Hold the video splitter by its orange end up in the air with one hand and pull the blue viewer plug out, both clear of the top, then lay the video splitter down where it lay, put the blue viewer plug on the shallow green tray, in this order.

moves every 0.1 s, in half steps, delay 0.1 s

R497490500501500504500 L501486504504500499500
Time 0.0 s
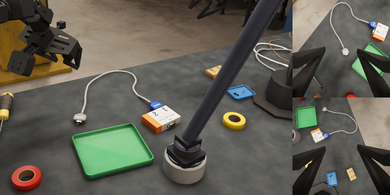C534 R542597499448584485473501596066 L458617450526587542588497452066

R494496495501498502500 L508486507504504499500
R488506484502496499500 L517488513503512500500
R475526463502490493500 L537490523502526503500
R463548443503486488500 L557490533501540504500
R453568426503480483500 L574490543502550503500
R445580416503478480500 L584490547501556502500
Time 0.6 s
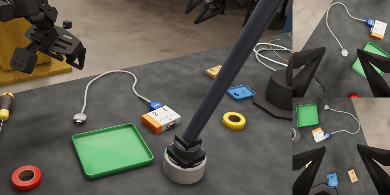C534 R539600495452586483470501595066 L462618453529588539581499442066

R443586413503476480500 L590490551503560500500
R441584414503476480500 L590490551504562499500
R439578414501474482500 L590490551506562498500
R437576412501474482500 L587490547506558495500
R436576410500474483500 L577488540505550494500
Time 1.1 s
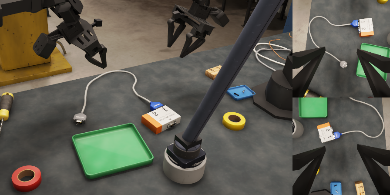C534 R529619477471593478455507589066 L478619461540588524549501413066

R437576408498474484500 L563486531507538492500
R438574409495476484500 L541484522505524494500
R439570411495476484500
R449558424495480486500
R458542439496484491500
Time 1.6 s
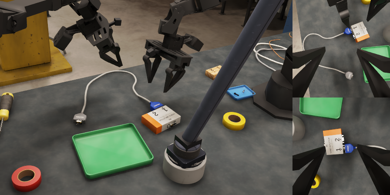C534 R518637460489596474441515579066 L489620467547587513525501403066

R470522460496490495500
hold
R486494488
hold
hold
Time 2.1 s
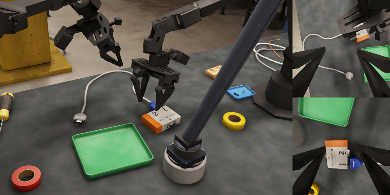C534 R513645452497596472437520575066 L489620467547587513525501403066

R495494494496500501500
R498502494493502500500
R501516492490504497500
R506530491489506496500
R507534490489504496500
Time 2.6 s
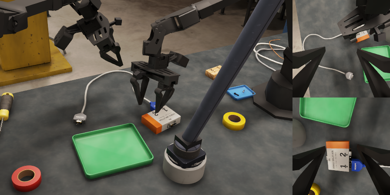C534 R513646451499595469438524575066 L489620467547587513525501403066

R507530485
R504518485
R504504485498502504500
R504492485
R501482484
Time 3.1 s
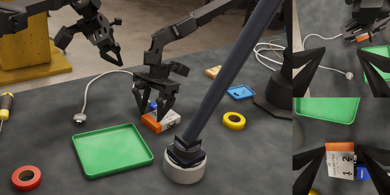C534 R515652449500594465439528575066 L489620467548587513525501403066

R498474487498502507500
R497470490
hold
R497468492 L505484504
hold
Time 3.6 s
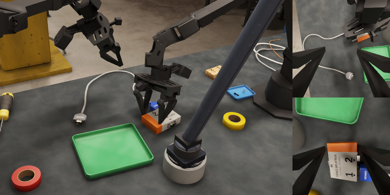C534 R516653448500594465440528575066 L489620467548587513525501403066

hold
hold
R495472494503498510500
R496474491512494516500
R497476490519490523500
R499478488523490525500
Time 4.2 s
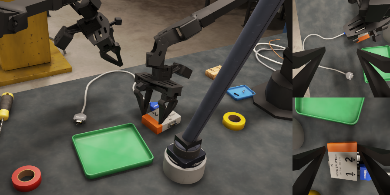C534 R516652448498595469438523575066 L489620467548587513525501403066

R499480488521490525500
R497482490518492524500
R497484492
R497486492505496514500
R498488494
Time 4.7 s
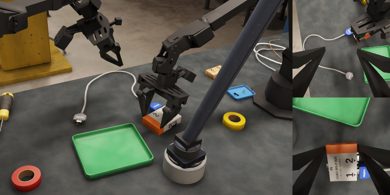C534 R517654447489598482433506574066 L489620467548587513525501403066

R500490493499498506500
R500492493
R500496493500498503500
R501500492498498501500
R501504492
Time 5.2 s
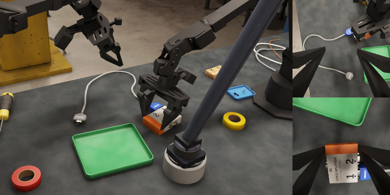C534 R517655447488598483432505574066 L489620467548587513525501403066

R501508492
R500510493
R500506493
hold
hold
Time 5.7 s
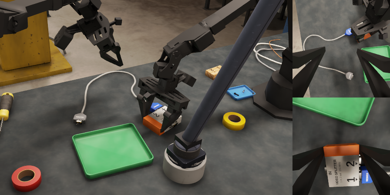C534 R517657446488598482432505573066 L489620467548587513525501403066

R500496493500498500460
R500496493500498500460
R500496493500498500490
R500496493500500500490
R500496493498500501490
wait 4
R500484493
R498470494498498501500
R498448494500496503500
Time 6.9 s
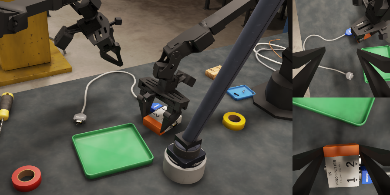C534 R517657446488598483432505573065 L489620467548587513525501403066

R495428496500490507500
R490412500502480516500
R486408505501470524500 L508484504504502499500
R486416511503464528500 L516484508505508496500
R489428516503460528500 L528484514506518495500
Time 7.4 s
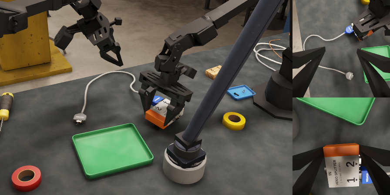C534 R518651447489598484425503567065 L489620467548587513525501403066

R493436520506460528500 L545486524510530493500
R491438522506458528500 L558484532511538492500
R493438520507460530500 L558484532510536490500
R493438520509458528500 L549484523508530491500
R494438522509458528500 L532482516505518494500
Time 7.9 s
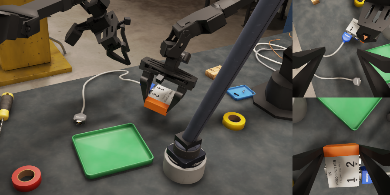C534 R518643451481597483410489541065 L497620471552585507506505400066

R494438522510458527500 L517482510
R494438522510460527500
R494440519510464527500
R493446515508470524500 L505482504505502496500
R494452512505478521500
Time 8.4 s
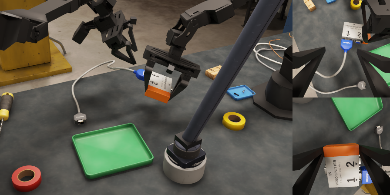C534 R518637455473595484404474512065 L500620473554584503499505400066

hold
R494466505
R494470502500496510500
hold
hold
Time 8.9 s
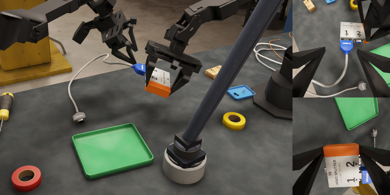C534 R518634456470594484405469502065 L500620473554584503498505400066

hold
L506490501505500494487
L509498496506498488484
L513514490507498482500
L515516487509496478500
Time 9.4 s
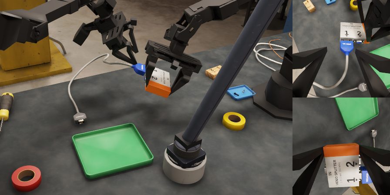C534 R518634456470594484405469502065 L501622472555583503498506400054

L517506490510496480500
L520500493
L523498498507496490500
L526496498
L526494498
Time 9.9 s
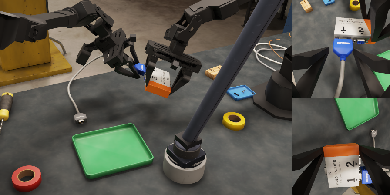C534 R518634456470594484405469502065 L504631471563578505500507400050

L522496499
hold
hold
R493470500
L506492501
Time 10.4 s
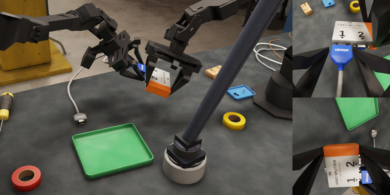C534 R518634456470594484405469502065 L507632470564577507501509400050

L504488499500500500500
L497460500503498508500
L492432499505496516500
L494424502509498516500
L498426504
hold
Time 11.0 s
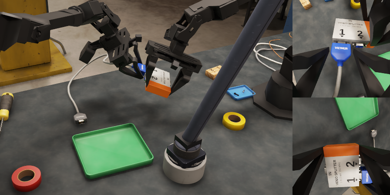C534 R518634456470594484405469502065 L505630470556582506502506400050

hold
L504450505510500497460
L504450505509500496460
L504452505509500496460
L504452505511500494462
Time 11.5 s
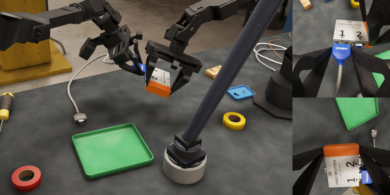C534 R518634456470594484405469502065 L505629470555583506501507400034

hold
hold
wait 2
R504484495498502501500 L484462512506504498500
R513496490498506497500 L464468522502506499500
R520502490497510492500 L450468530500510500500
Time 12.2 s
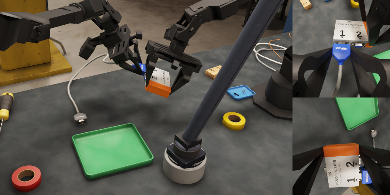C534 R518634456469594484405469500065 L505628469555583506500507400033

R524510495496514488500 L436470542498508501500
R525512497495514486500 L426468547500506503500
R526514495 L421468551
L420468549510486500500
L421468548516470498500
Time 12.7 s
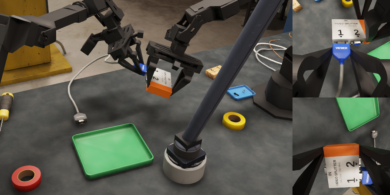C534 R519634455470594484405470501065 L505628469554584494488501401033

R522512496496512488500 L423468547520458497500
L422460543526450498500
L425456543526452498500
L426454542524458499500
L425454543516478501500
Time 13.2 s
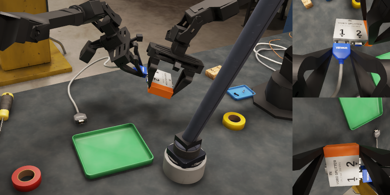C534 R520635456472595485404472501065 L505630469555583510507507400033

L423454544507498502500
R514504489 L423454547501512504500
R515506494 L422460553497518502500
R516508495 L422464555496514501500
L422466553496510501500
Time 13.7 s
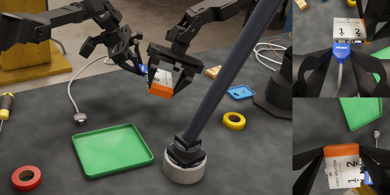C534 R520635456472595485404472500065 L505629469554584501494505400033

L434470546
hold
hold
hold
hold
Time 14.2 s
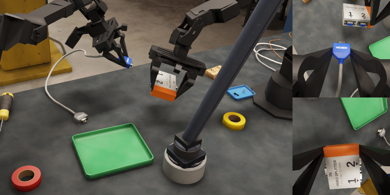C534 R522637455475596484403476507065 L495627475553585498492502400033

hold
hold
hold
hold
hold
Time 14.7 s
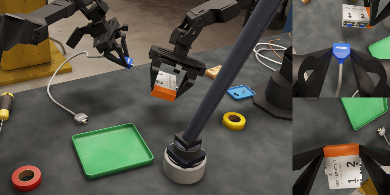C534 R522637455475596484403476507065 L495627475553585498492502400033

hold
R498496497497506500500 L501486492504506499500
R495498494496512498500 L499490476506512501500
R493504490494522495500 L497498442504520502500
R488506487491530494500 L495496416505528504500
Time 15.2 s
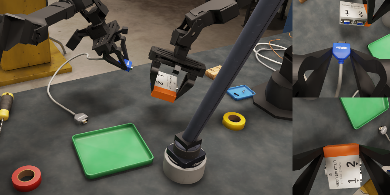C534 R523638455476596485403478512065 L494630473552585495488501401033

R481506481488536494500 L494488395508534504500
R477504479488540494500 L494492385507536502500
R475504479488540494500 L492498382505536504500
R475504479488542494500 L489502381504536502500
R476504478488542494500 L489504381504538502500
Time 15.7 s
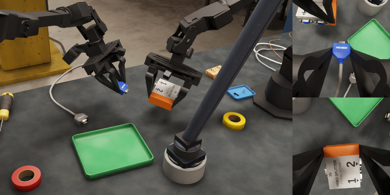C534 R521642453480597484409487540065 L492635451546587482464500407033

R476504478488542494500 L489506381503538500500
R476504478488542494500 L490506383502536499500
R476506478488542494500 L491506390503534498500
R475506479488542494500 L493502410502528496500
R475508479489538496500 L496498434503520498500
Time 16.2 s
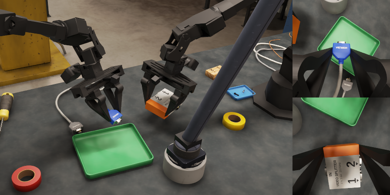C534 R518647450483597484426498567065 L490641427539587469441498419033

R477516482490532497500 L497492462503512498500
R480522483492524499500
R483522487496516501500
R484516489
R487506492
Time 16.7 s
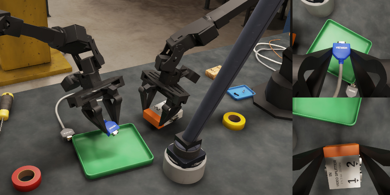C534 R516653448484597483441505581065 L489642420536586465435496424033

hold
R489492496
R490490497498500504500
hold
hold
R489498498
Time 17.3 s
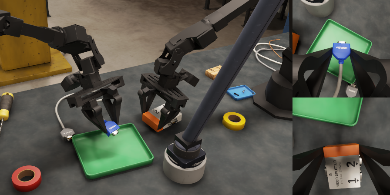C534 R516655447484597483441505581065 L489642420536586465435496424033

R488506501
R488510501
R490506503498502504500
R491502502
R491498502
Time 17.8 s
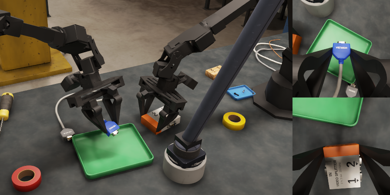C534 R515657447484597482441505581065 L489642420536586465435496424033

hold
hold
R494496502498500504510
hold
R494494502
R493488500
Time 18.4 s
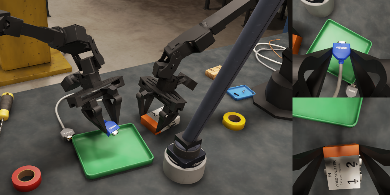C534 R515658447483597482441505581066 L489642420536586465435496424033

R490478500498502504500
R487466500498502507500
R483450500
R479432498497502510500
R478416497497502512500
R479406498
R483408497
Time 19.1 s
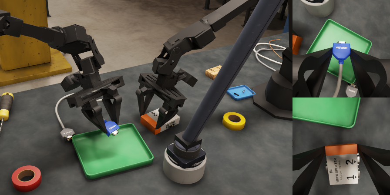C534 R514654447483597482442505581066 L489642420536586465435496424033

R487416500
R487432500
hold
R487458500
hold
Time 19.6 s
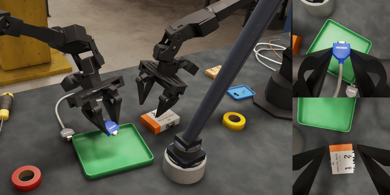C534 R514645447482597482442504581066 L489642420536586465435496424033

hold
R501456504 L504488502
R517446510 L504494502
R544432520 L504506502
R563426525 L504518502
R565430527 L504524502
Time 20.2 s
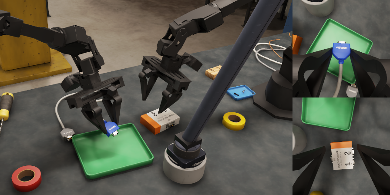C534 R516641448481596482442504581066 L489643421536587466435498424033

R552442524 L503524500
R532458516 L503514500
hold
hold
hold
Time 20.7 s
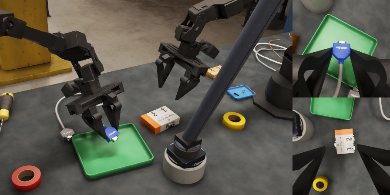C534 R526634452480596481442504581066 L489647421537587467435499424033

L506502498
L509508496
L513518490502498499500
L517526485
L517530485503498500500
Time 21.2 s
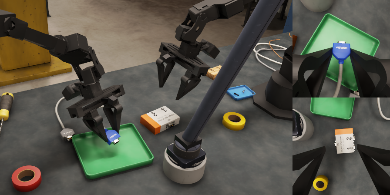C534 R526634452480596481442504581066 L489650420537587467435499424033

L514530489
L511528494
L508524497502500499500
L504516499
L504510499502500499518
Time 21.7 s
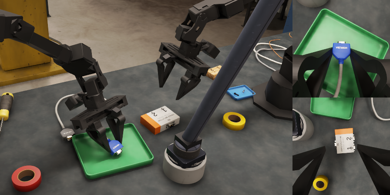C534 R526634452480596481442504581066 L491656418536588468436499424033

hold
hold
hold
hold
hold
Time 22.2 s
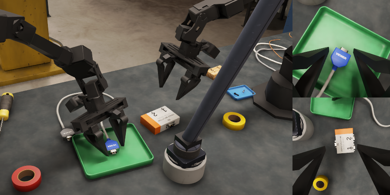C534 R526634452480596481442504581066 L491657418536588468436499423051

L501488502
L500474503
L495452506
L490426507503500498515
L483402500
L475390486
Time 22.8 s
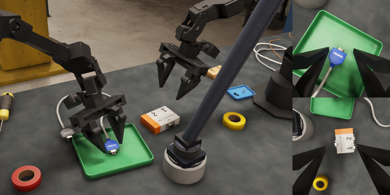C534 R526634452480596481442504581066 L490652417535587466436496424051

L468388467
L462398449
L464416447
L472436459
L483458473
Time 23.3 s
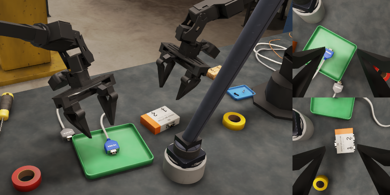C534 R526634452480596481442504581066 L483634409536587468435498424066

L490474487
hold
hold
hold
hold
